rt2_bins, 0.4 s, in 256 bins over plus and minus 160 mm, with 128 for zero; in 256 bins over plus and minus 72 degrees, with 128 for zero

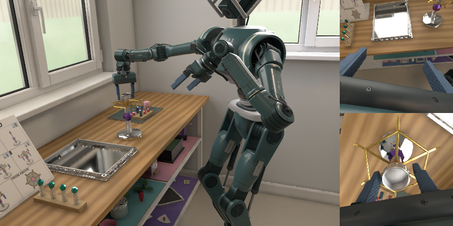R 538 -235 219, 0 1 -100, 100 4 0, 62. L 388 194 356, 59 -43 -68, -76 -60 -27, 110. Base. Camera 792 1293 660, -29 -90 -33, -95 31 -3

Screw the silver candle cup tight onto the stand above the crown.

0 128 128 128 128 127 212 112 128 128 128 128 128 128 0 128 128 128
